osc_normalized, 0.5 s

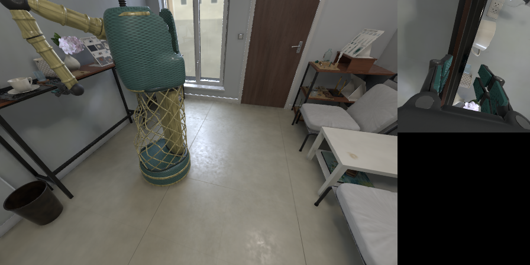R 608 -296 1023, 59 -81 -1, 0 0 100, 56. Base. Camera 389 1241 1409, -46 -66 -60, -81 58 -3

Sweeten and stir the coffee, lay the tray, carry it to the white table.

[0.073, -0.101, -0.037, 0.035, 0.027, 0.000, 0.00, 0.000, 0.000, 0.000]
